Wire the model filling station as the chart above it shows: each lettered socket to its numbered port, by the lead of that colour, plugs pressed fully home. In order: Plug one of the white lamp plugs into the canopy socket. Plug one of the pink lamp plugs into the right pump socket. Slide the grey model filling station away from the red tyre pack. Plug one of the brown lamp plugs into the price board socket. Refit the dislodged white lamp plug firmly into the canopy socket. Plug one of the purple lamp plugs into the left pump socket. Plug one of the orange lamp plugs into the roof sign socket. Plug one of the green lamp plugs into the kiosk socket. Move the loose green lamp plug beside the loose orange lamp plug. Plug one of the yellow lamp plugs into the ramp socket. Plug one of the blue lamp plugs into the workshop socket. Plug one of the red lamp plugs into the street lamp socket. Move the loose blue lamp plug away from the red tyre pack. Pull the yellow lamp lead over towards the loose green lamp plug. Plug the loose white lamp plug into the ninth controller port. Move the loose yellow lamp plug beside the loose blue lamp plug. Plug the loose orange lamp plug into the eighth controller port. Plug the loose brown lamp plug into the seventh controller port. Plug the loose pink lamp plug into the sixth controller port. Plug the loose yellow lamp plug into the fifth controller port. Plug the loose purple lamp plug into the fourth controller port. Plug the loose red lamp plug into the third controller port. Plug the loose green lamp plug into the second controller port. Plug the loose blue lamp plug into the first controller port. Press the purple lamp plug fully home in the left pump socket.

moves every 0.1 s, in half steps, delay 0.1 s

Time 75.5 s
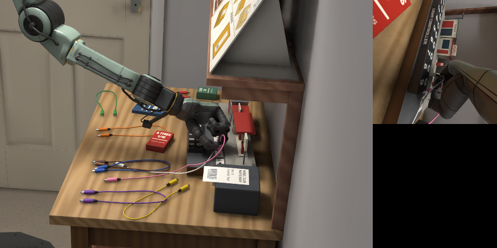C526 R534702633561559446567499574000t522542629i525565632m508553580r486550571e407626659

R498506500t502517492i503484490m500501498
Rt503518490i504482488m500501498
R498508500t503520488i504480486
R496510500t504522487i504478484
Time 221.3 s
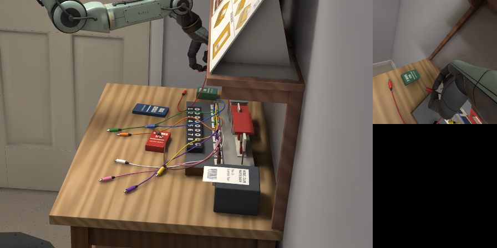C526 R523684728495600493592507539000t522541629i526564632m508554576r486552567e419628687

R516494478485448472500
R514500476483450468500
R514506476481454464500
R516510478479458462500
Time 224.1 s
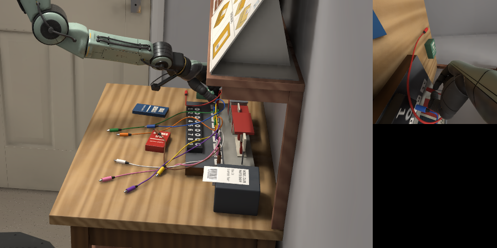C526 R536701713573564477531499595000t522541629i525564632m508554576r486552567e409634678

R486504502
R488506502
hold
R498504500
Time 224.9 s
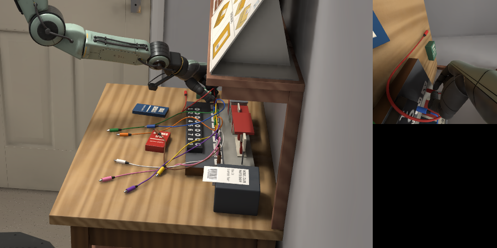C526 R534701714573564477531500595000t523541630i525564631m508554576r486552567e406635677

hold
hold
hold
hold
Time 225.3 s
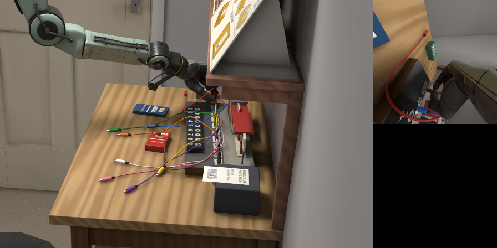C526 R534701714573564477531500595000t523541630i525564631m508554576r486552567e406635677

hold
R494498496
R490494494
R494500496
R498508498
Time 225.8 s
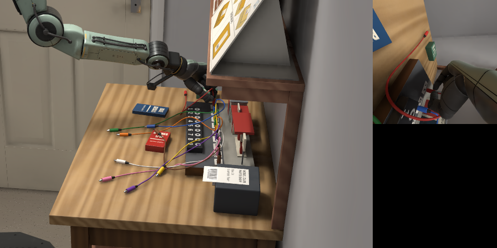C526 R533701713573565477531500595000t523541630i525564631m508554576r486552567e405636677

R500510500
R502508502t500507496
R502506502
R502506502
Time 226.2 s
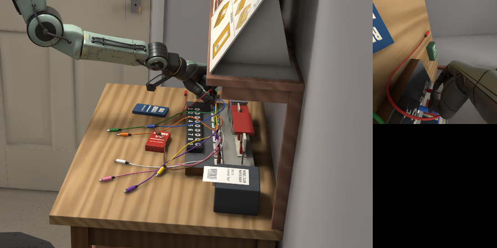C526 R533702713573564477531500595000t523541630i525564631m508554576r486552567e405636677

R504506502
R504506502
R504504502
R502504502
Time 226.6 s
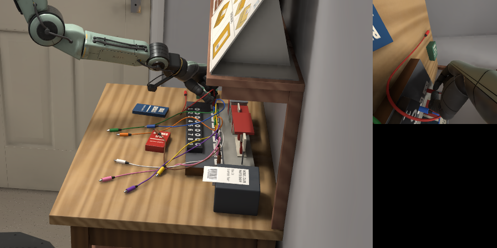C526 R533702714573564476531500595000t521541629i525564631m508554576r486552567e406635677

hold
hold
R498504500t502509497i502491496m500500501r500499501
Rt503515493i503486492m500499502r500499502
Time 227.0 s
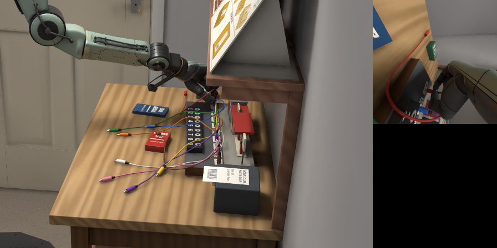C526 R534702714573564476531500595000t521541629i525565631m508554576r486552567e407635677

R498506500t504522488i505480486r500499501
Rt504523488i505479485m500499500
R498508498i505479485m500501499r500500499
hold
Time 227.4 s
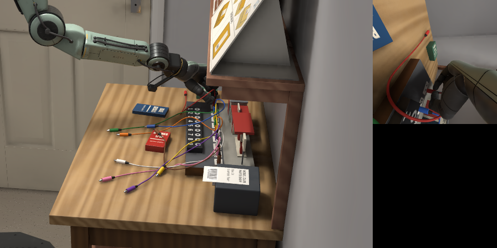C526 R533702714573564477531500595000t521542629i525565632m508553577r487551569e406635677

R498510500t504523487i505478484m500501499r500501499
R498510500
R498512500
R496516498
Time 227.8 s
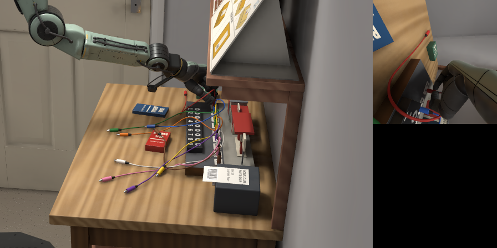C526 R533703714573564477531499595000t521542629i525565632m508554576r486552568e406635677

R496518498
R494520498
R494524498
R496524498
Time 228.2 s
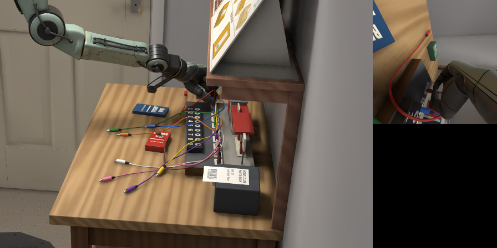C526 R533703714573564477531499595000t520542629i525565632m508554576r486552568e407635677

R496520498
R494520498
hold
hold
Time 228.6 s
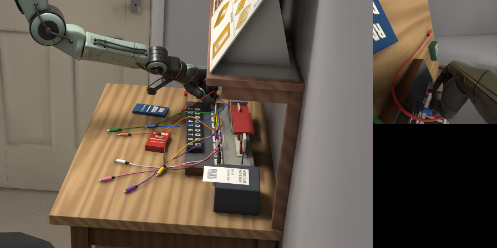C526 R533705714573564477531499595000t519542629i525565633m508554576r486552568e407635677

R496512498t505519489i504481486m500499501r500499501
R500506498500500502500t504507497i501496494m500498505r500498505
R500504498500500500500t503493499i498514498m500501508r500499508
Rt503488501i498518499m500499511r500498509
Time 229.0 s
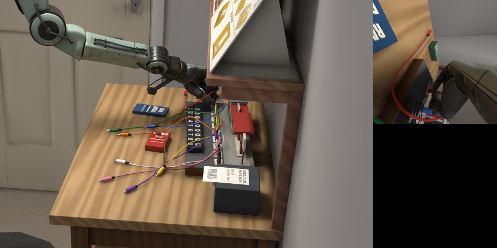C526 R533705713573564477531499595000t520543628i525566631m508553579r487550571e407635677

R496496504t502485502i498519500r500498507
R492488508t500489502i499509500m500499505
R486482512t500496500
R484478516r500500501
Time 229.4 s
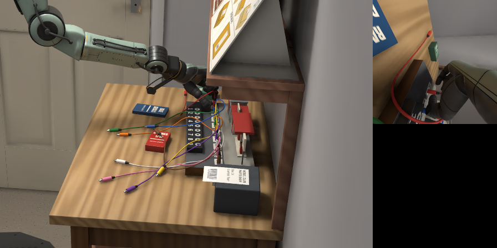C526 R532704714573564477531499595021t523529630i523585630m508552589r487548579e406635677

R482474518
R478470518500500502500
R466472501504496514500
R454476481509492528500
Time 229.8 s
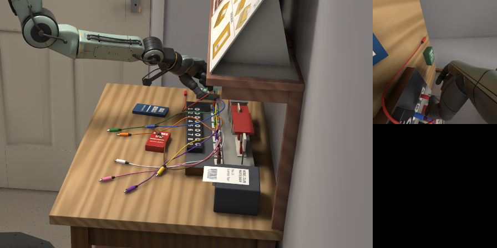C526 R528698718573565477531499595022t523528629i523585630m508553589r487548580e400637677

R453484465511490538500
R457494457511488544500
R459498453513486546500
R457502447511486550500
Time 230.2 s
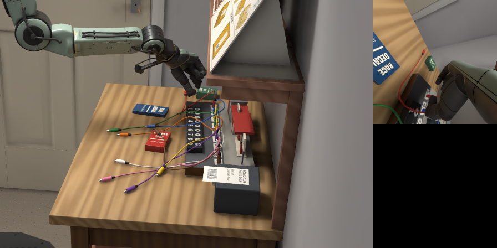C526 R517695712555583487524500597022t523528629i523585630m508553589r487548580e398638673

R455508443509486556500
R457512439509484558500
R457518437507484558500
R459520441505486556500
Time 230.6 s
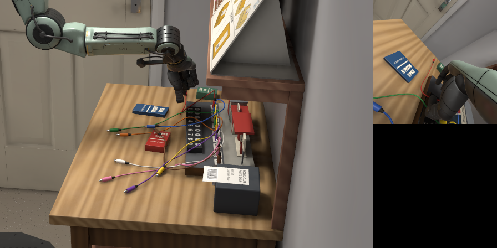C526 R505698700520598498513500599022t523528629i523585630m508553589r487548580e410634669

R463520453503488548500
R467522461501488540500
R469522467501490534500
R476520474500494526500
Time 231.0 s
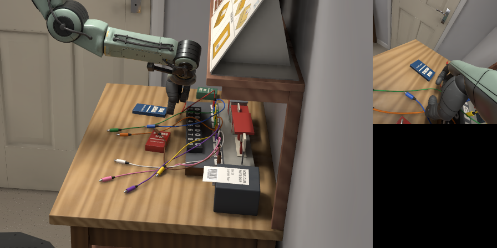C526 R495703688482598500502500600022t523528629i523585630m508553589r487548580e429624663

R484518484500496514500
R490510492498498506500
hold
hold
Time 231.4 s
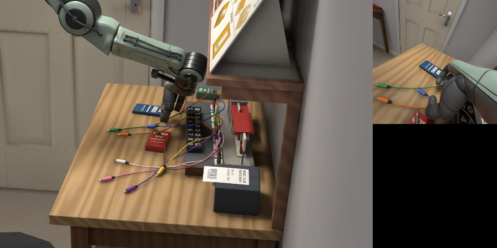C526 R491706685472596500499500600022t523528629i523585630m508553589r487548580e433621662

R500500500
hold
hold
R494510498500512496500t499504499i500497500
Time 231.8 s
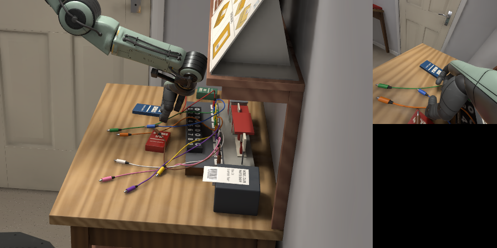C526 R491706685472596499499500600022t523528629i523585630m508553589r487548580e432621663

R486518498500524492500t500505499i501495500
R478522498500530490500
R480520498500530490500i500495500
R480522498498530490500t500501500i500495500
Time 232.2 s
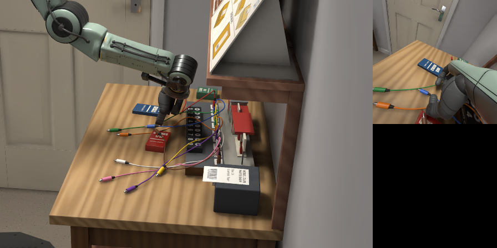C526 R489710685477597503514500599015t522532628i523581630m508553589r487548580e421628662

R484522500498528490500t500501500i501495500
R488526500500516494500t500502500i501495500
R494528500t500503500i501495500
R498520500t500504500i500495500
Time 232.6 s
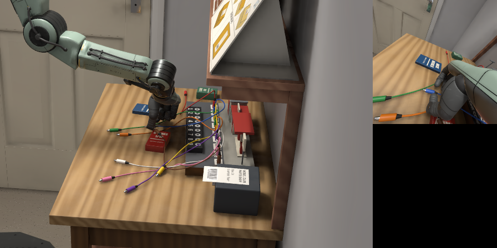C526 R485715685484598506533500594011t522534628i524575630m508553589r487548580e408635663

Rt500504500i500495500
Ri500495500
Rt500503500i501495500
Rt500503500i501495500
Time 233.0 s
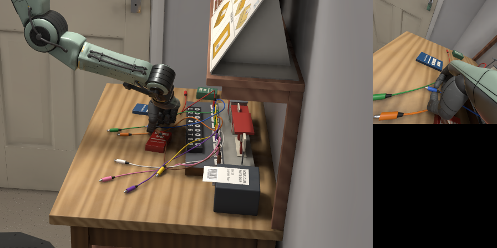C526 R485717685484598506533500595003t523538629i524569631m508553589r487548580e409634663

Rt500504500i501495500
Rt500500499i500499499
Rt500502498i500498498m500500498r500500498
Rt500503498m500500496r500500496
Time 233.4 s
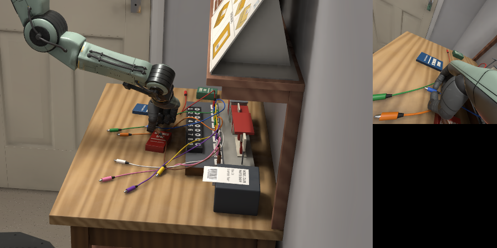C526 R485717685484598506533500595000t523540629i525565631m508553589r487548580e409635663

Rt500505499i500496499
Rt500504499m500500496r500500496
Rm500500496r500500497
Ri501496498m500500496r500500497
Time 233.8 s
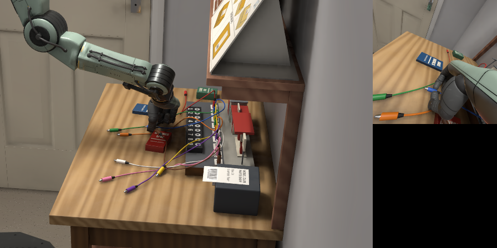C526 R485717685484598506533500595000t522541628i525565631m508553585r487548576e409635663

Rm500500496r500501497
Rm500500496r500501497
R500498500
R500492500m500501498r500501498
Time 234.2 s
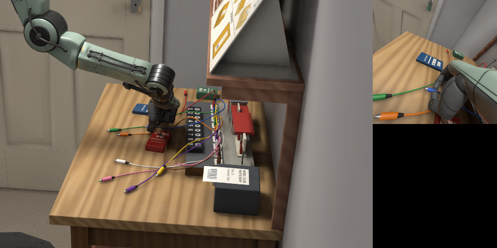C526 R485717685484598506533500595000t522541629i525565631m508553580r487549571e409635663

R500478502500500498500
R498460502498500496500
R496444504498500492500
R494432506496498488500
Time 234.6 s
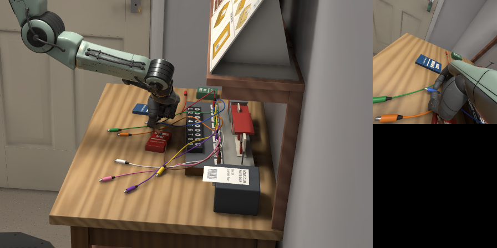C526 R485712685485599505533500595000t522541629i525565631m508554578r487550570e406636663

R492426508494498484500
R492418510494498482500
R490412512494498480500
R488406514494496480500
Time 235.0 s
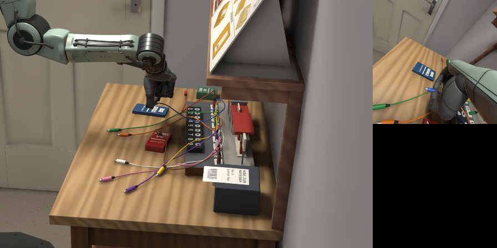C526 R484695686498600501532500595000t522541629i525565631m508554578r487550570e395639666

R484394518494496480500
R480382520494496482500
R476378522496494486500
R468382527498492490500
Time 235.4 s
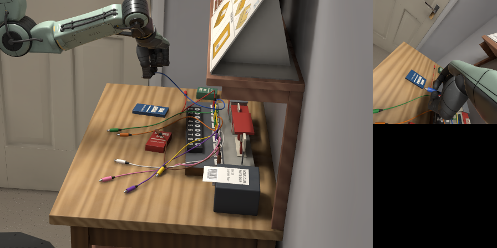C526 R481668691515599495529500596000t522541629i525565631m508554578r487550570e388640668

R447404533500490494500
R427438537500490500500
R419502533502490508500
R420564525504488516500
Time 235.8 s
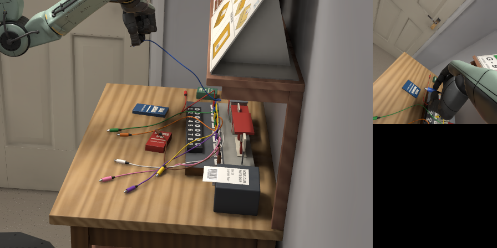C526 R468651698520598496522500598000t522541629i525565631m508554578r487550570e381641669

R436600517504488524500
R452614513505488530500
R466618509507488534500
R474616504507490534500
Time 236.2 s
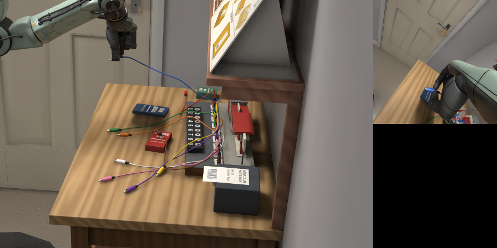C526 R453674702500600500513500599000t522541629i525565631m508554578r487550570e373642668

R482608502505490532500
R486600502503492528500
R488594502500494524500
R490592500500494520500
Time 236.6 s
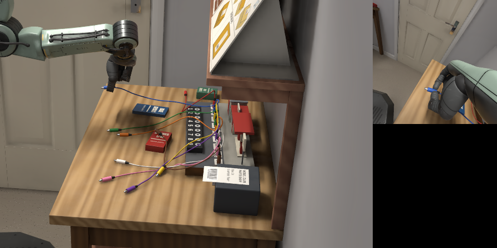C526 R449695702479598502507499600000t522541629i525565631m508554578r487550570e378642669

R494586500500494516500
R498570500500498510500
R498548500500500504500
R498524500
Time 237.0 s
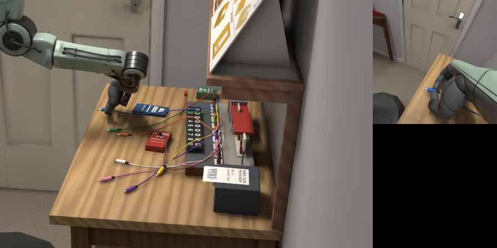C526 R447714702465594501503500600000t522541629i525565631m508554578r487550570e388640669

R500510500
hold
hold
Rt501504499r500501500
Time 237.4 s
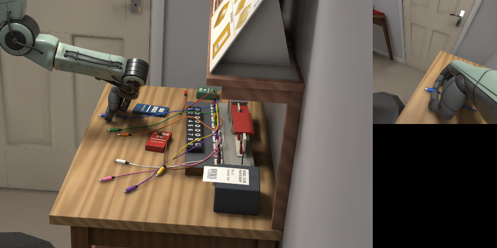C526 R447717702465594501503500600000t522541629i525565631m508554578r487550570e389640669

Rt500502499i500498499
Rt500499500i500501500r500499500
Rr500499500
Rt500499500i500501500
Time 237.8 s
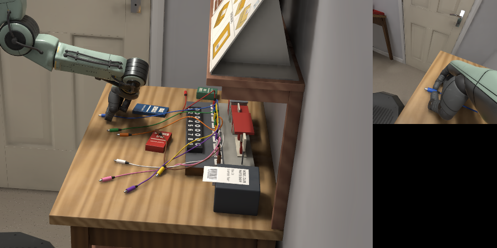C526 R447717702465594501503500600000t522540629i525565631m508554578r487551570e388640669

Rt500499500i500501500
Rt500498500i500502500
Rt500495500i499506500m500500502r500500502
Rt500492501i498511499m500499506r500499505
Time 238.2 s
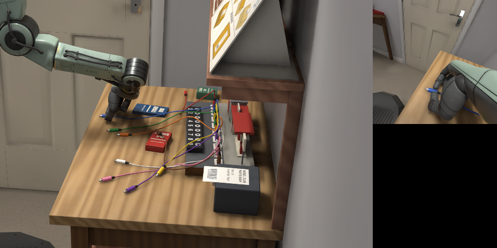C526 R447717702465594501503500600003t522538629i525567631m508554578r487550570e388640669

Rt500490501i498513499m500499509r500499507
Rt500490501i498512500m500499508r500499506
Rt500492501i499508500m500500505r500500505
Rt500495500m500500503r500500503
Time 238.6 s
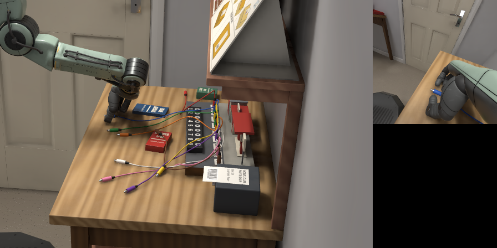C526 R447717702465594501503500600019t522528629i523581630m508552586r487549576e388640669

Rt500497499
hold
Rt500501499
Rt500503500
